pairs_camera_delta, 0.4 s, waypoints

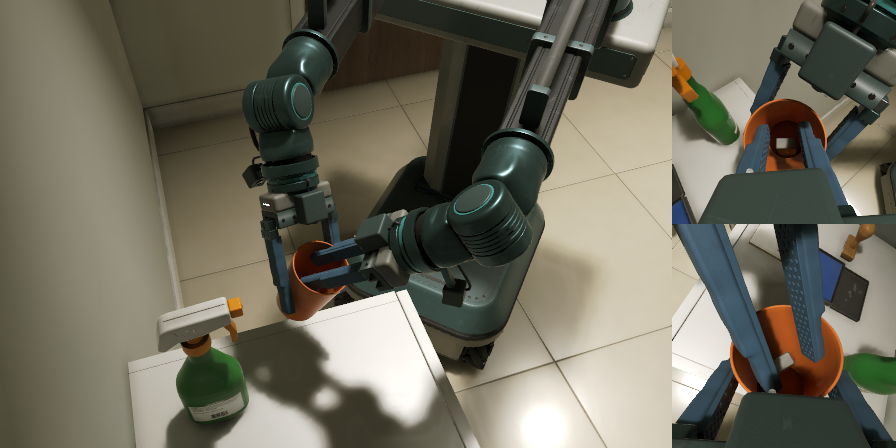R -29 88 770, 16 96 24, -80 27 -54, 68. L -24 57 744, -73 24 64, 30 -73 62, 28. Camera 772, -1 -65 -76

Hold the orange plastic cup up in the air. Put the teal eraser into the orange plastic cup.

R: position x=+0 y=+0 z=-1 rotation rx=-0.1 ry=+0.0 rz=+0.0 grip=-4 | L: position x=+2 y=-2 z=-4 rotation rx=+0.6 ry=-1.1 rz=+0.9
